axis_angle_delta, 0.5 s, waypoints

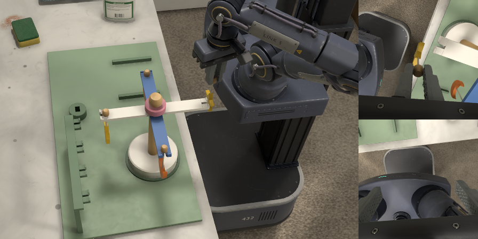R 263 -104 331, 0 0 -100, 0 -100 0, 110. L 253 293 267, 1 -1 -100, 96 28 0, 15. Camera 556 1132 1216, -16 -60 -78, -98 18 7

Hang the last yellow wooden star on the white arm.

right position: 0.0 0.0 0.0; rotation: -0.24 -0.97 0.08 0.1
left position: -0.3 4.2 -2.1; rotation: 0.79 0.60 -0.12 0.3; gripper: 0.0
